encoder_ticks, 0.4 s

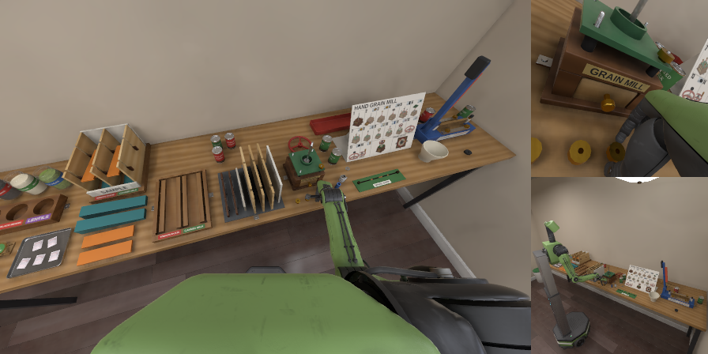R joints 4 10 80 -48 17, 504 -254 17, 0 0 -100, 97 -25 0, 16, tips 15 25 124, 16 68 126, 6 43 74, -10 40 66. Torso joints 922. Base. Head 0 58. Camera 119 0 803, 53 0 -85, 0 -100 0
2090,2163,2953,1507,2243,16,15,25,124,16,68,126,6,43,74,-10,40,66,922,0,0,2048,2048,2707

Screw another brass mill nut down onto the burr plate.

2090,2163,2953,1507,2243,8,15,30,124,16,61,126,6,44,74,-10,40,65,922,0,0,2048,2048,2707
